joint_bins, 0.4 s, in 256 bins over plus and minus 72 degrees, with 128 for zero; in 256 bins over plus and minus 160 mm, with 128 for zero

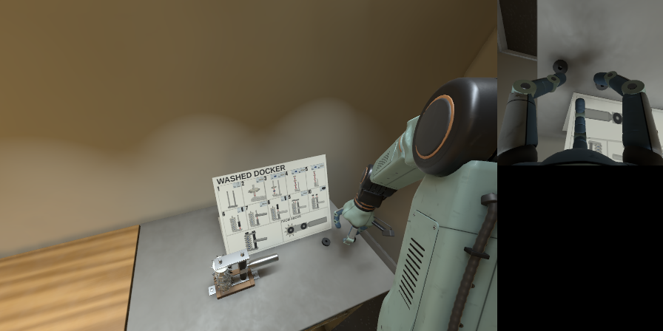R joints 40 19 120 10 36 -123, 302 -261 929, 0 2 -100, 25 97 2, 49, tips 0 -33 146, 28 16 146, -28 16 147. Torso joints 273. Base. Camera 54 184 1534, 74 -24 -63, -30 -95 0

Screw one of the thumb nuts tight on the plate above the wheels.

133 138 122 129 125 110 89 128 128 128 128 128 128 128 128 128 128 128 128 128
